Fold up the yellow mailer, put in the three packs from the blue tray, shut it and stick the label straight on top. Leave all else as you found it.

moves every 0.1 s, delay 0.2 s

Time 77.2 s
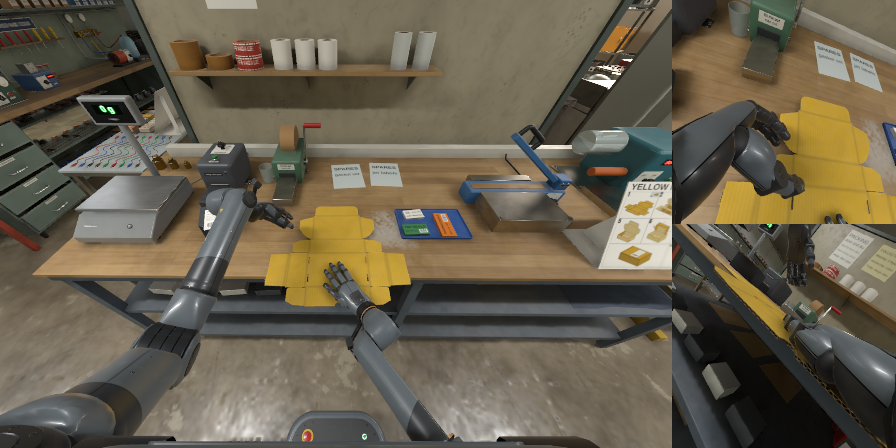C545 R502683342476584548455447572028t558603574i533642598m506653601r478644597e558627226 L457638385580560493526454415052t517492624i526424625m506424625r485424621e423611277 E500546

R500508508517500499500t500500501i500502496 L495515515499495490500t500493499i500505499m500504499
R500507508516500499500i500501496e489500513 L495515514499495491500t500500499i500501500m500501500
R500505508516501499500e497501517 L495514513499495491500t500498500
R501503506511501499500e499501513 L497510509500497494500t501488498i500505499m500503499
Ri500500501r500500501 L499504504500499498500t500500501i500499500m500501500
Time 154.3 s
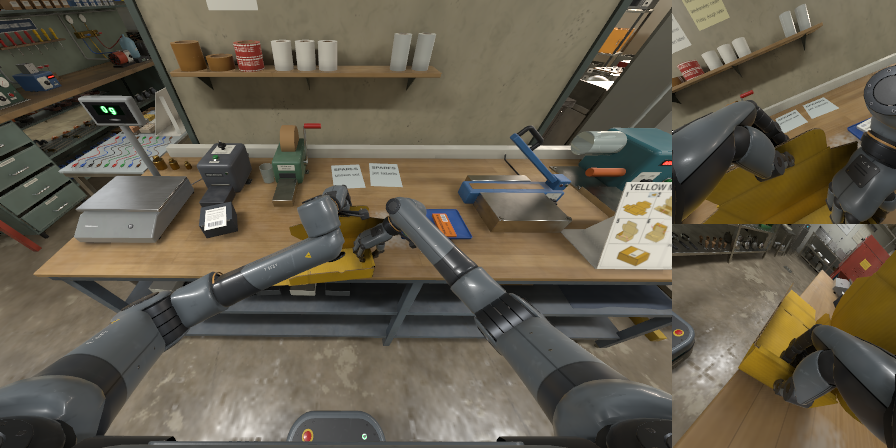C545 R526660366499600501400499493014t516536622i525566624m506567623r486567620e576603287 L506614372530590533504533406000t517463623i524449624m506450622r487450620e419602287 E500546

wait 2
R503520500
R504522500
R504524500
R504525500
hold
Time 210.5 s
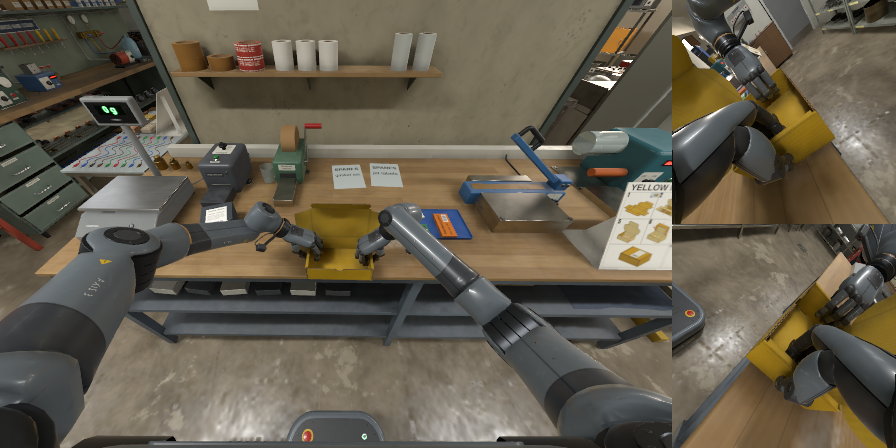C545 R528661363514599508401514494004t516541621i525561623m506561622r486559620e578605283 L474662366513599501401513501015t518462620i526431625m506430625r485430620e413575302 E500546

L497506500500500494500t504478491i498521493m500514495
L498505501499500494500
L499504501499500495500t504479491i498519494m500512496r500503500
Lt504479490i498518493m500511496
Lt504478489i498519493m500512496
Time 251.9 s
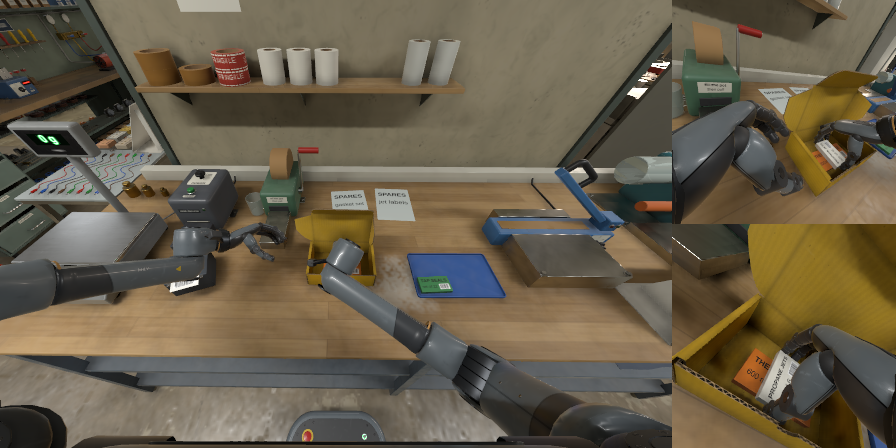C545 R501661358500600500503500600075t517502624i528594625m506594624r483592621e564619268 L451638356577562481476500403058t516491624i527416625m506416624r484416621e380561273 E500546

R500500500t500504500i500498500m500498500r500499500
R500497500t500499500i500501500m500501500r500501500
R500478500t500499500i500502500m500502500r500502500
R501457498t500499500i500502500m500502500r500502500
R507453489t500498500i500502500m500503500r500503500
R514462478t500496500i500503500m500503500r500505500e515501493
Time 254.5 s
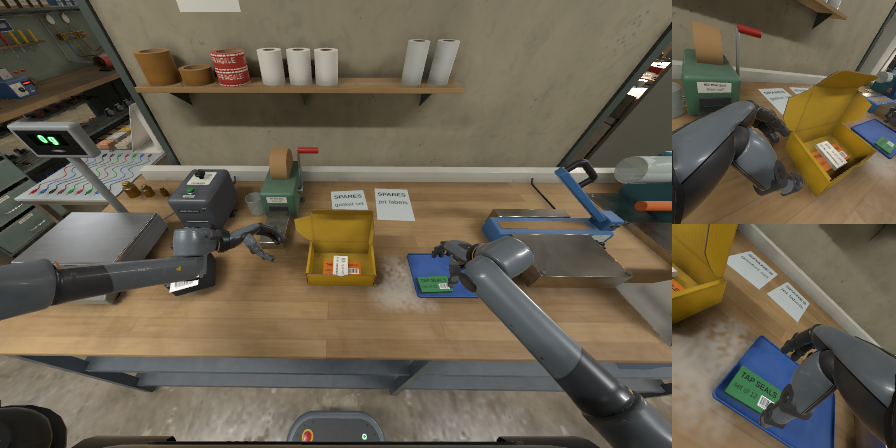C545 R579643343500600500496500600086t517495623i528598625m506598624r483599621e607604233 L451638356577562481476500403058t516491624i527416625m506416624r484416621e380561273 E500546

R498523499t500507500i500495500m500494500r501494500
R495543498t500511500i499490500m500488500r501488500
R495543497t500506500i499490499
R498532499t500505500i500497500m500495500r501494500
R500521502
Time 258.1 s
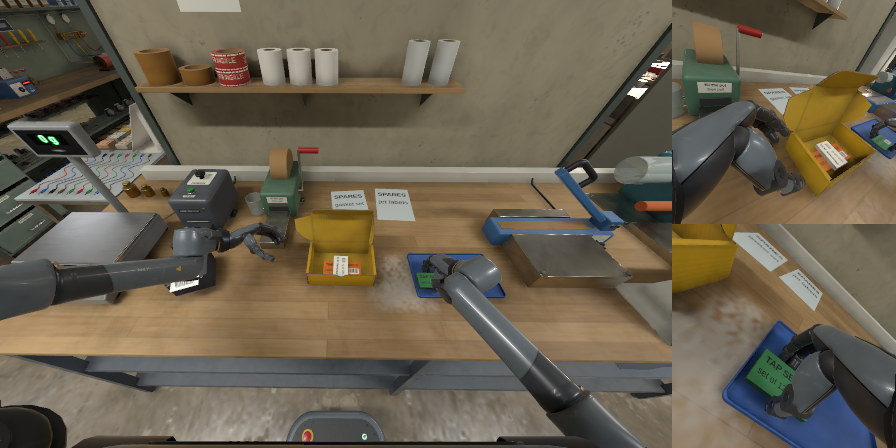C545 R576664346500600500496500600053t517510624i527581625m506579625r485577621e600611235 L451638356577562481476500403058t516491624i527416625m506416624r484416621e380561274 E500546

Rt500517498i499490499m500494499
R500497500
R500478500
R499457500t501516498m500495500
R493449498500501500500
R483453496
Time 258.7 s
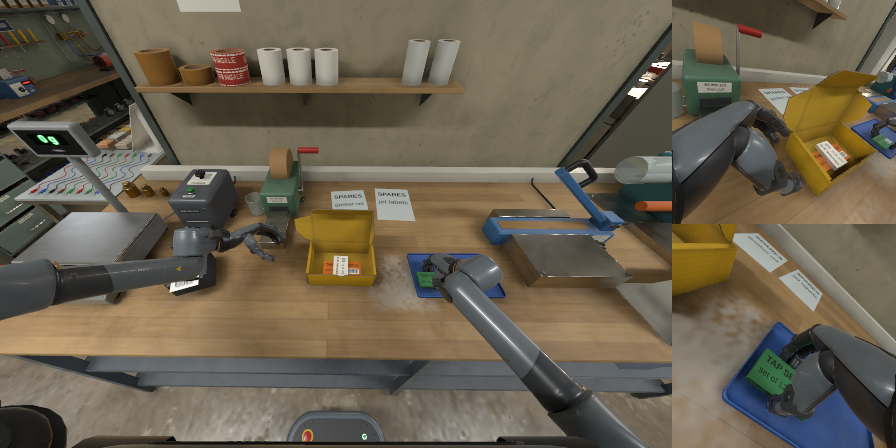C545 R576661346500600500496500600050t516513623i527580624m506579624r485578621e601610235 L451638355577562481476500403058t516491624i527416625m506416624r484416621e380561273 E500546

R468465493500501500500
R456479490500502500500
R450489489499503499500e487510512
R448493489e484512514
R448495490500502500500e480514515
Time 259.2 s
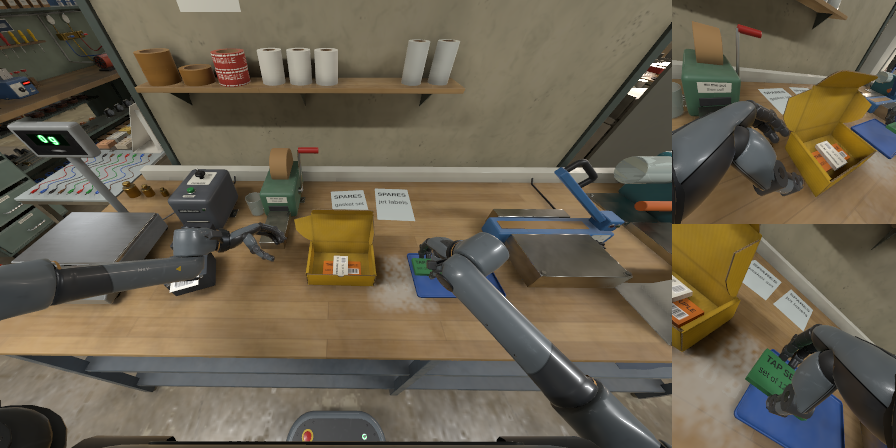C545 R564640343500600500498500600050t516513623i527580624m506579625r485578621e601610237 L451638356576562481476500403058t516491624i527416625m506416624r484416621e380561274 E500546

R448496491500502501500
R447497495
R447499499500501500500
R448501505
R449503511
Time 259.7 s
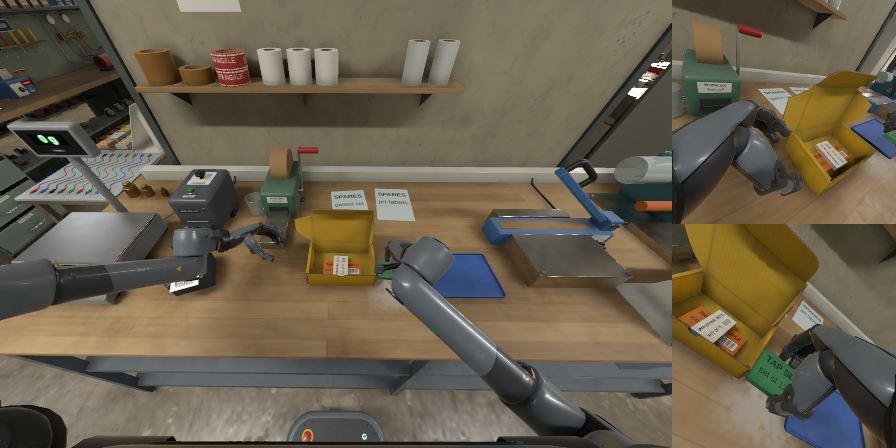C545 R535637338500600500502500600050t516513623i527580624m506579625r485578621e590617247 L451638356576562481476500403058t516491624i527416625m506416624r484416621e380561274 E500546

R452505519
R457507528
R463509536e471493535
R471509538e475490533
R484506525
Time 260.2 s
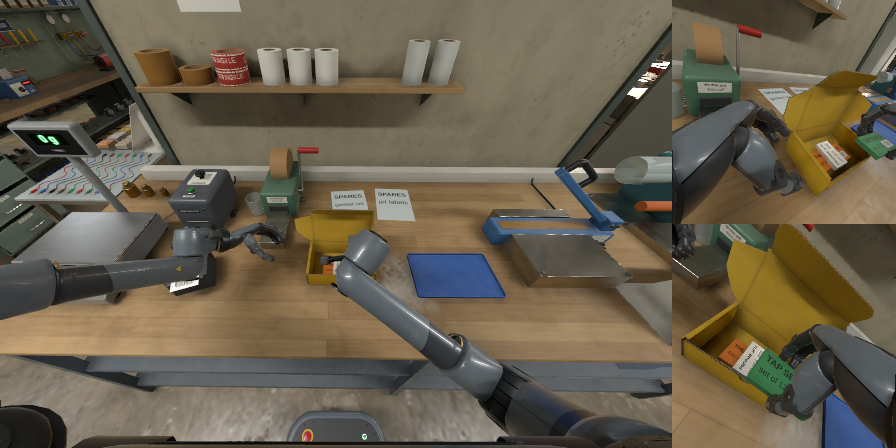C545 R511639344501600500503500600050t516513623i527580624m506579625r485578621e571619263 L451638356576562481476500403058t516491624i527416625m506416624r484416621e380561274 E500546

hold
R501500500
hold
hold
hold
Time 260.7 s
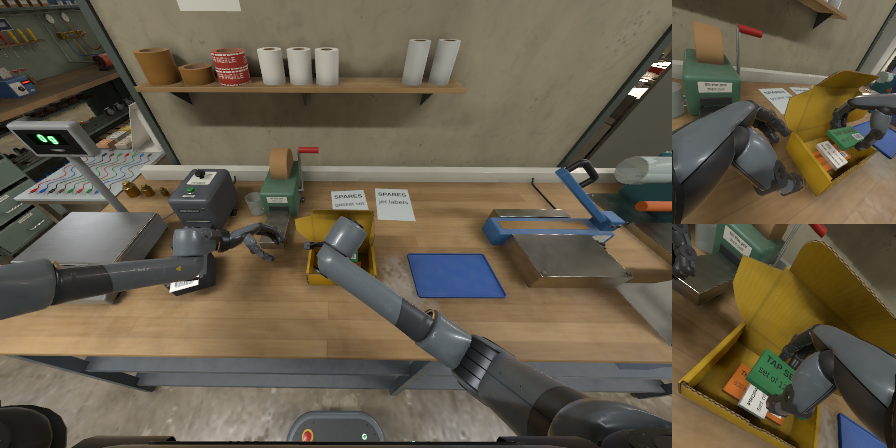C545 R500642357501600500503500600050t516513623i527580624m506579625r485578621e564617272 L451638355577562481476500403058t516491624i527416625m506416624r484416621e380561273 E500546

hold
R501500501
Rt502516498r500497499
hold
hold
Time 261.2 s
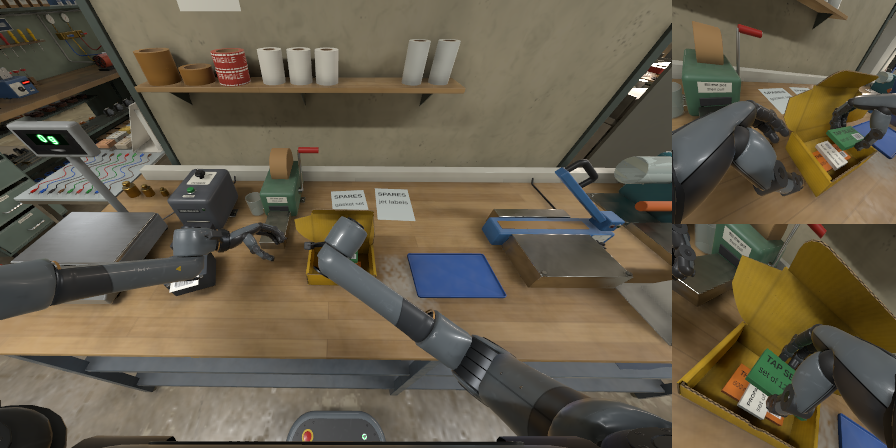C545 R501642357500600500503500600050t516513623i527580624m506579625r485578621e564617272 L451638355577561481476500403058t516491624i527416625m506416624r484416621e380561273 E500546

R500516503t502520497i499489499m500494498 L500500514499501500500
R499531506t502526495i499485498m500492498r500497500 L500500528
R499532505t502527495 L501500535500502501500
R500524502t502528495i499484498m500491499 L501500535500502501500
R500517500r500496500 L500499533500502500500
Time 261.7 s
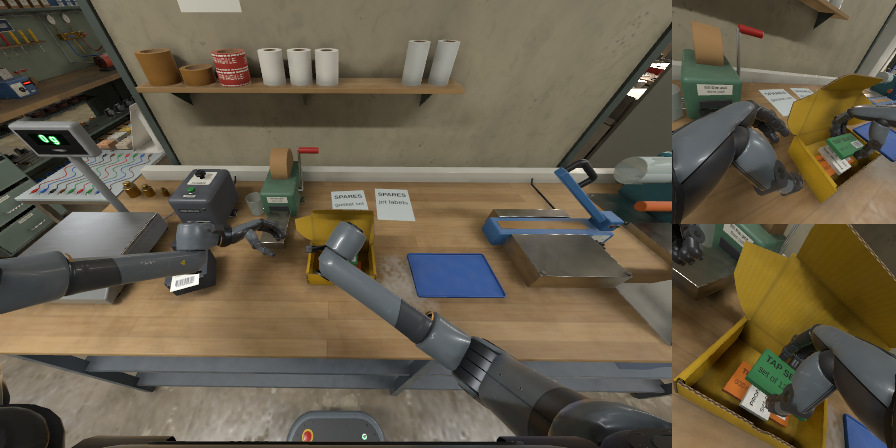C545 R501648358501600500503500600049t517513623i526579625m506578624r485577621e564617272 L451638362577561480475500403058t516491624i527416625m506416624r484416621e383562279 E500546

R500513499m500491498 L500499529501502500500
R500509499r500496499 L500499518
R500507499 L500499507
R500505499
R500506499
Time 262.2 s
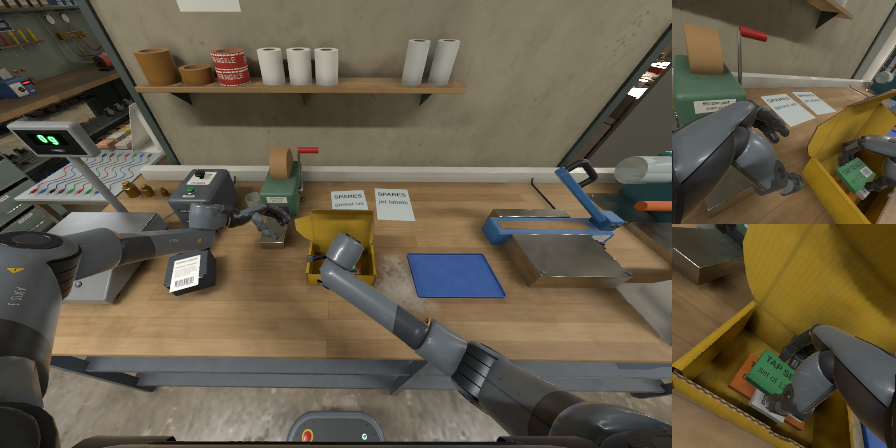C545 R500658359500600500503500600049t517513624i526579625m506578625r485577621e563618269 L451638377575562477471500404058t516491624i527416625m506416624r484416621e394566290 E500546

hold
hold
hold
hold
R501506499 L499501501
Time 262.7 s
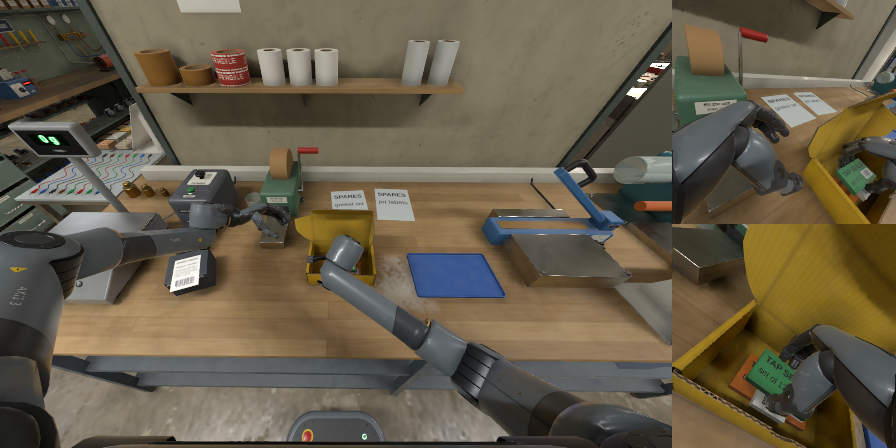C545 R500658359500600501503499600049t517513624i526579625m506578625r485577621e563618270 L451638378575562478471500404058t516491624i527416625m506416624r484416621e394566291 E500546

L499501502
hold
hold
hold
R500508499 L511501519500501500500
R500509499 L524501534499503500500
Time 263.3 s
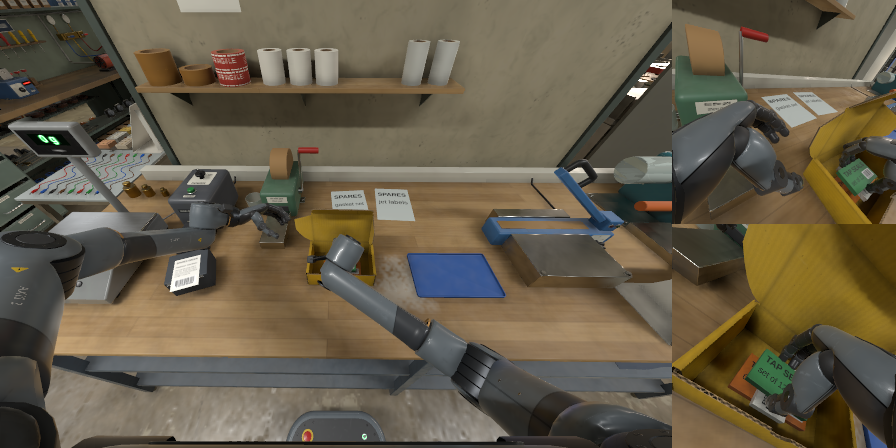C545 R500658359500600501503499600049t517513624i526579625m506578624r485577621e563618270 L451638378575562478471500404058t516491624i527416625m506416624r484416621e394566291 E500546

R501510500 L537500530
L541500515500501500500
L527501497
L511501484t501499500
L505502479500499500500
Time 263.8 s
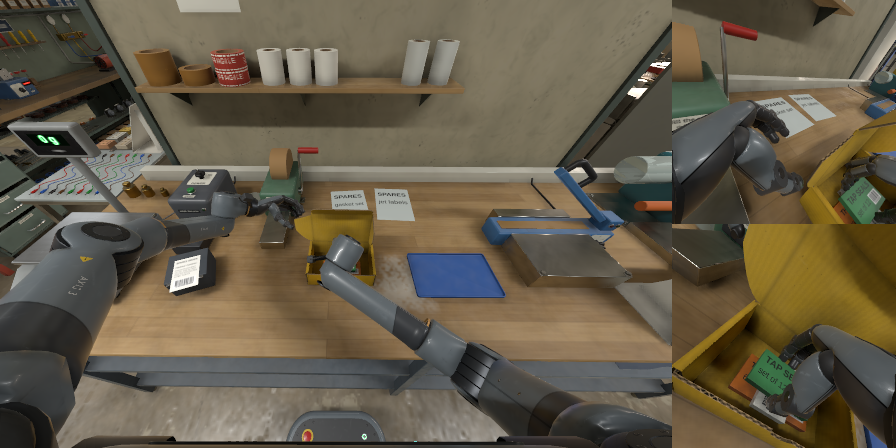C545 R500658359499600501503499600049t516513624i526578625m506578624r485577620e563618270 L464638388575561475468500405059t516492624i527416625m506416624r484416621e408571300 E500546

L505501479500498500500t504496500
L505501479500496500500t504497500
L506501479500496499500t505497500
L509500481500495499500
L512500484500494500500t504500501
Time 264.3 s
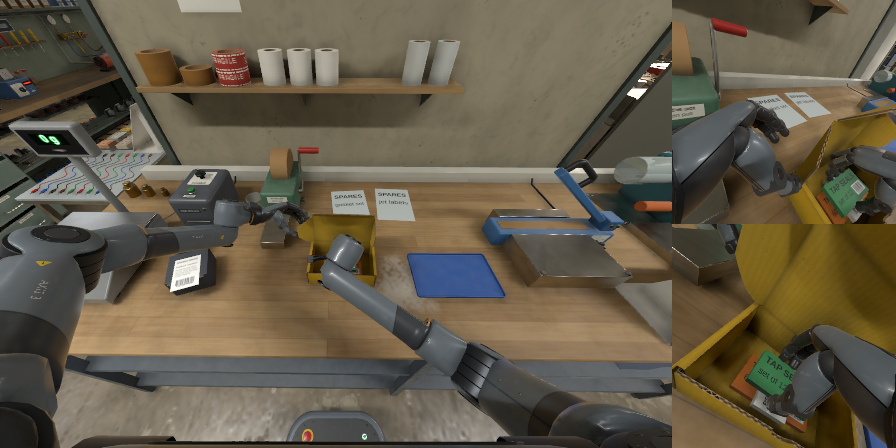C545 R500658360500600501503499600049t515513624i526578625m506578624r485577620e563618270 L468638379575562476470500405058t514491623i527416625m506416624r484416621e398567294 E500546

L517500489500493500500t503501501
L520501495499492500500t502502501
L521501501499491500500t501502500
L520501506500491500500
L517501509500493500500t500501500
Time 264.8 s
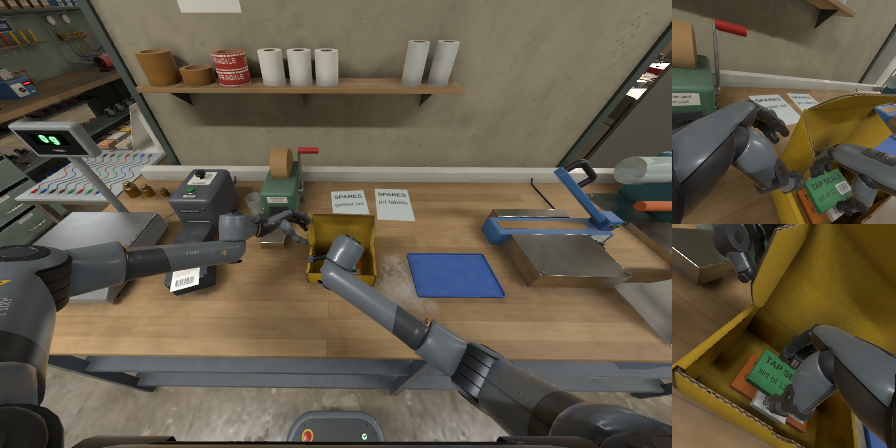C545 R500658360500600501503499600049t516513624i526578625m506578624r485577620e563618270 L474638371577562485481500402056t519489624i527416625m506416624r484416621e391569287 E500546

L514501511500494500500
L511501514500495500500t499499500
L509502514
L508501514500498500500t498497500
L507502513500498500500
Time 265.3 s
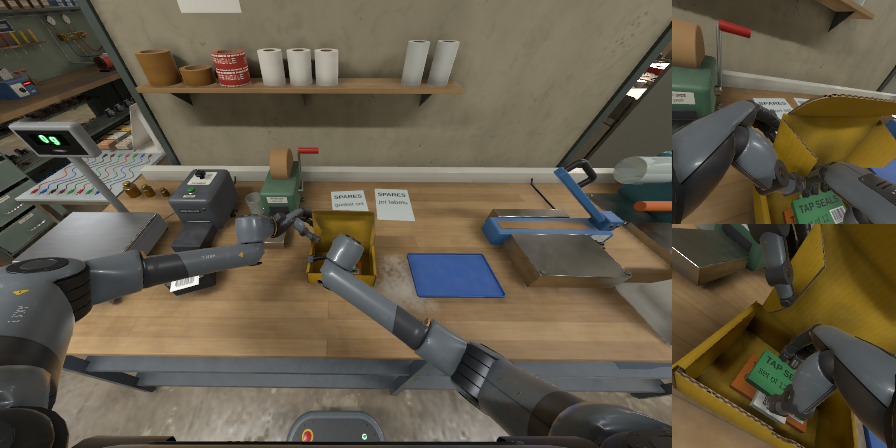C545 R500658360500600501503499600049t516513624i526578625m506578624r485577620e563618270 L483638375578562496495500400060t519493624i527416625m506416624r484416621e394576287 E500546

L505501509t499496500
L501501505t499496500
hold
Lt499496500
hold
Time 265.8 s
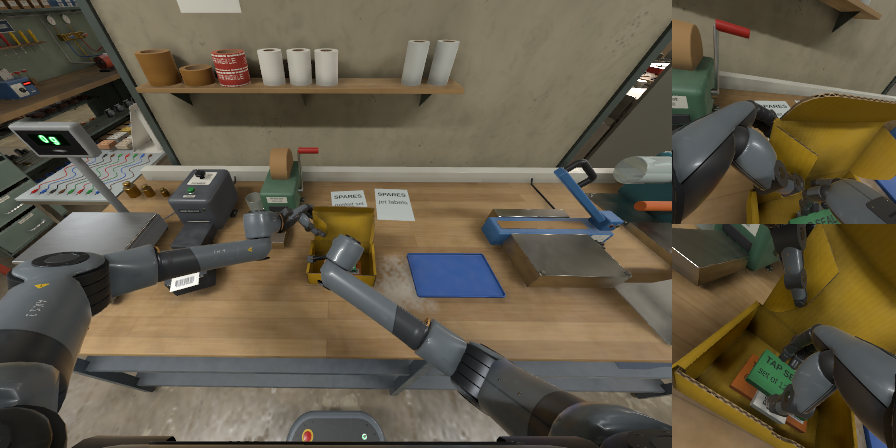C545 R500658360500600501503499600049t516513624i526578625m506578624r485577620e563618270 L486638380579562497497500400059t517492624i527416625m506416624r484416621e398577290 E500546

Lt500496499
hold
hold
Lt500497500
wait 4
Lt501498501
hold
hold
L480502494500502500500
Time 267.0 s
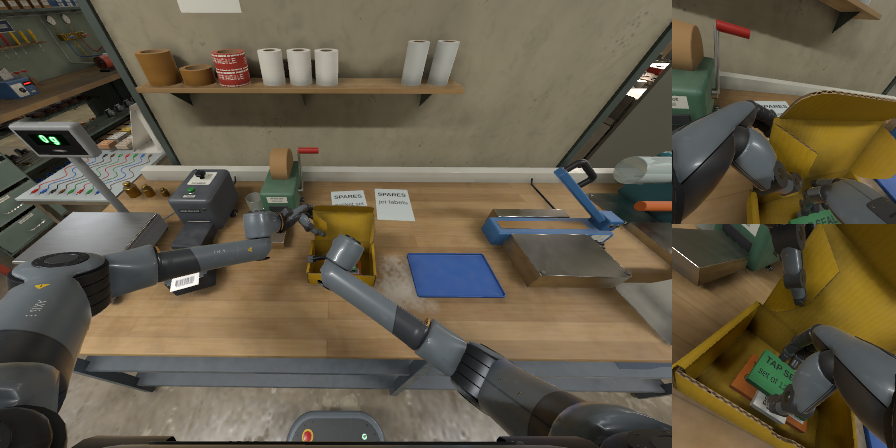C545 R500658360500600501503499600049t516513624i526578625m506578624r485577620e563618270 L486638380579562497497500400057t516490624i527416625m506416624r484416621e398577290 E500546

L460502486500505500500
L450501485500506500500
L452500489500506499500t500501500
L470501495
L489502499t500502499
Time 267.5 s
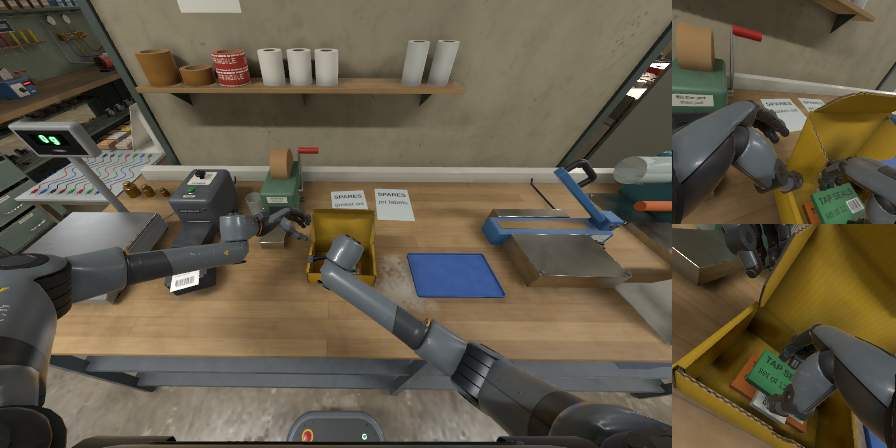C545 R500658360500600501503499600049t516513624i526578625m506578624r485577620e563618270 L473638375578562494491501400056t517488624i527416625m506416624r484416621e391572286 E500546

hold
hold
Rt502528494r500497500 L500501502t500501500
hold
hold
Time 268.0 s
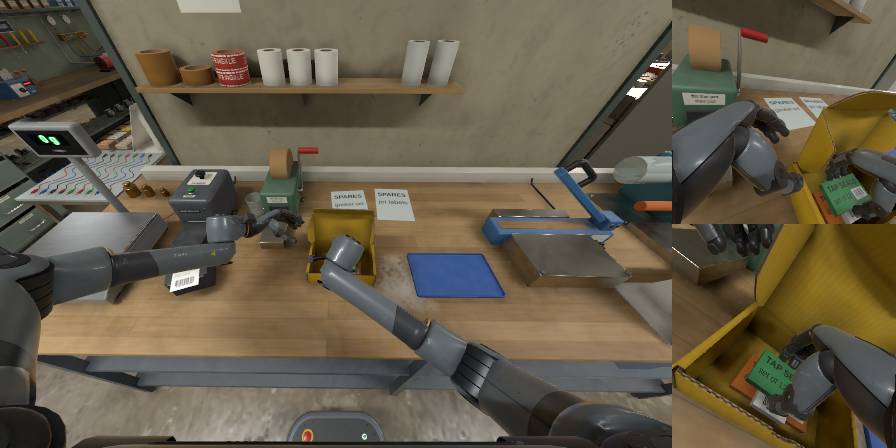C545 R500658360500600501503499600049t516513624i526578625m506578624r485577620e563618270 L465638373578561491488501401058t517490623i527416625m506416624r484416621e388569284 E500546

L500502503
hold
hold
L501501501
hold
R500501501500500500500
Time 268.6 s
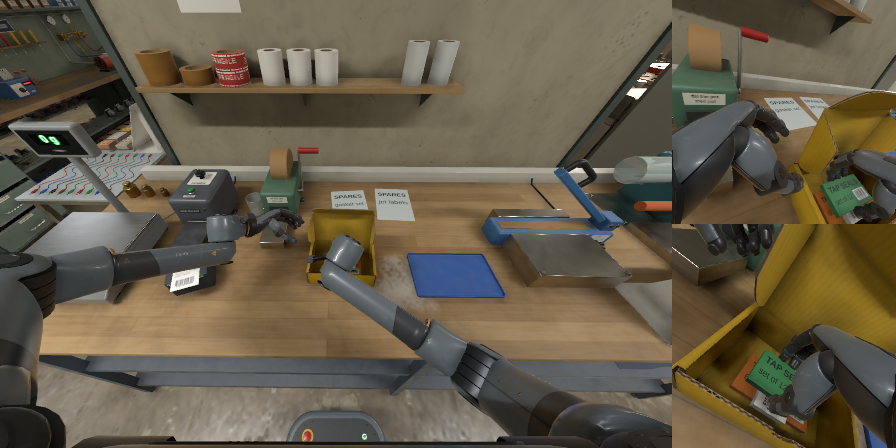C545 R500658360500600501503499600049t515513623i526578625m506578624r485577621e563618270 L465638374578561491488501401058t517491623i527416625m506416624r484416621e389569284 E500546

hold
hold
hold
hold
R500500500
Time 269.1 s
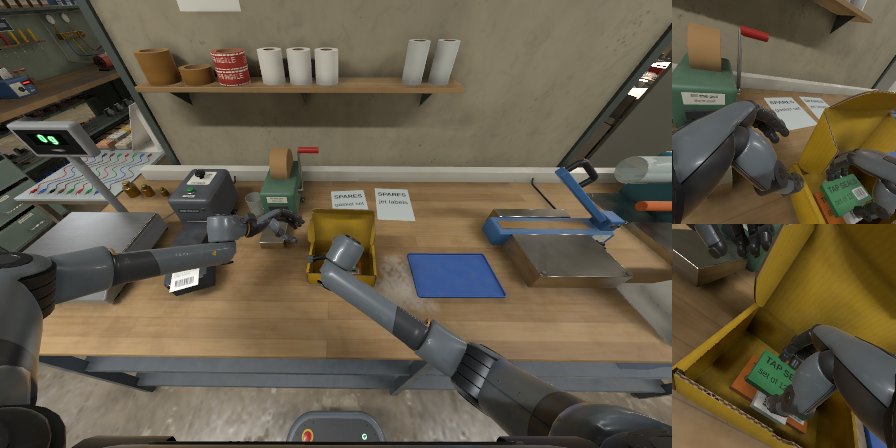C545 R500658359499600501503499600049t515513623i526578625m506578624r485577621e563618269 L465638373578561491488500401058t517491623i527416625m506416624r484416621e389569283 E500546

hold
hold
hold
Rt502523497i499488498m500493499 L500503484503504504500t500497500i500502500m500502500r500502500
Rt501509500i500495500m500497500r500499500 L501506469506508508500t500496500m500501500r500504500
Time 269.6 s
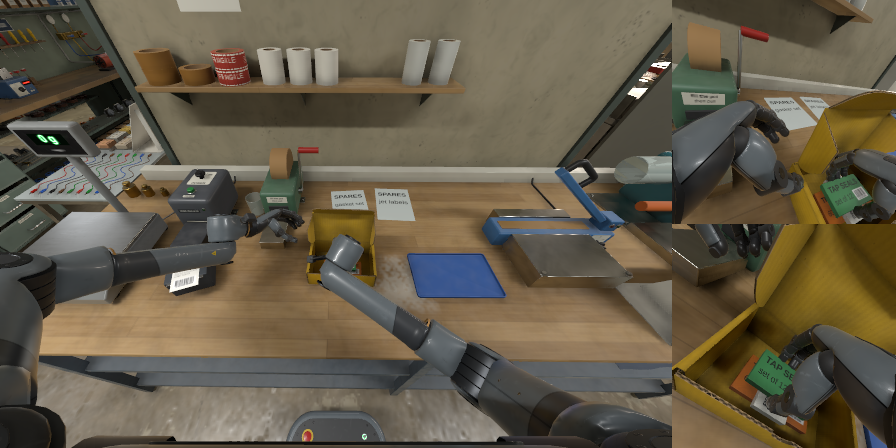C545 R500658359500600501503499600049t515513623i526578625m506578624r485578621e563618269 L465638373578561491488500401058t517491623i527416625m506416624r484416621e389569283 E500546

R501501498t500499500i500501500m500501500r500501500 L500507463508510510500t501485499i499508500m500504500
R501500497499500499500t500499500m500501500 L500507463508510510500t500498500i500502500
R502490497t500499500i500502500m500502500r500502500 L501508463507510509500t500490499i500506499m500504500
R502476497499501500500t500499500i500502500m500502500r500503500 L503509465507509509500t499505500i500498500m500501500
R502463495t500496500i500505500m500505500r500506500 L508515471506508507500
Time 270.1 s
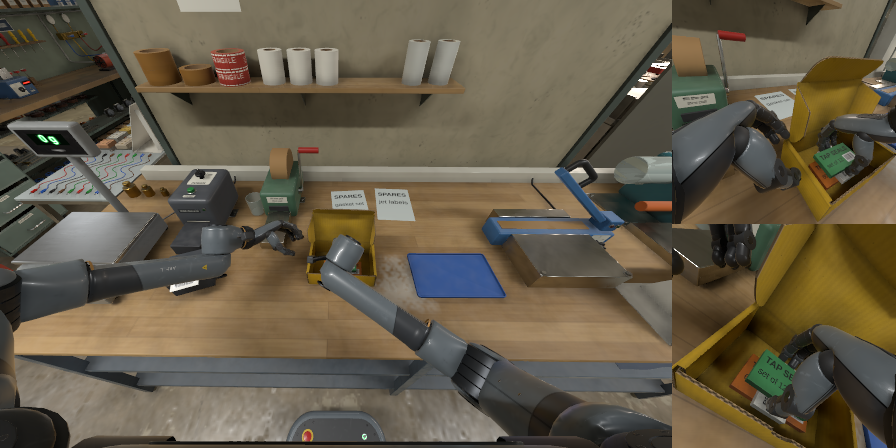C545 R500658359500600500503500600053t515511624i527580625m506580625r485579621e563618269 L465641359568573489475508404045t517481623i526422625m506419624r484420621e383567276 E500546

R501454493500501500500t501496500i501505500m500506500r499506500 L513520478505506505500
R501452490t501497500m500504500 L510515488502503503500
R501452487t501500500e500496508 L504505496
R501452486t501501500
R502451487
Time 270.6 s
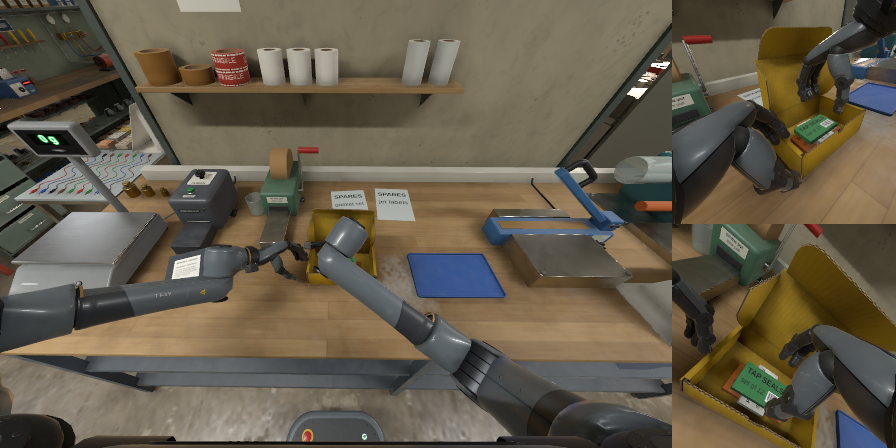C545 R501638355500600500504500600062t516507624i527585625m506585625r484585621e563617271 L469649345557581489462514409049t516486623i527420625m506420624r484420621e381571270 E500546

R501451492
R500451499e495484526
R500452507e498476533
R501457517498501500500e494474532
R502474532496501500500
